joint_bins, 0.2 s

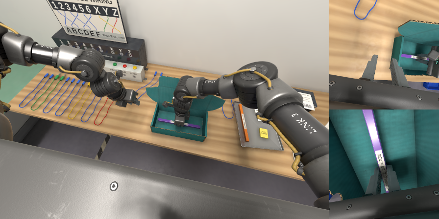R joints 76 -8 -123 68 -56 -1 -100, 485 7 27, 0 0 -100, 100 0 0, 14. L joints 90 46 -116 124 -49 -29 -24, 474 234 179, 34 -21 -92, -7 -98 20, 30. Torso joints 861. Base. Camera 118 14 743, 52 10 -85, 20 -98 0

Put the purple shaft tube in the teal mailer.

125 126 126 121 128 130 125 68 128 128 128 128 128 128 128 69 128 128 128 128
